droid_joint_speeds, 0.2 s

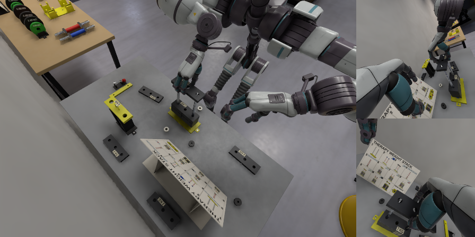R joints 146 35 -106 132 71 -80 100, 581 -3 307, 0 0 -100, 100 -1 0, 50, tips 21 22 153, 30 92 155, 5 92 155. L joints 150 82 -108 123 114 -46 -14, 605 263 383, 18 -24 -95, -58 75 -30, 66, tips 21 -15 153, 30 -101 155, 5 -101 154. Torso joints 434. Base. Camera 985 303 881, -38 -33 -87, -70 72 3

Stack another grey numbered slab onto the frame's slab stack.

[0.00, 0.00, 0.00, 0.00, 0.00, 0.00, 0.00, 0.71, 0.000, 0.000, 0.000, 0.000, 0.000, 0.000, 0.000, 0.000, 0.000, 0.00, 0.00, 0.00, 0.00, 0.00, 0.00, 0.00, 0.44, 0.000, 0.000, 0.000, 0.000, 0.000, 0.000, 0.000, 0.000, 0.000, 0.000, 0.000, 0.000, 0.00]
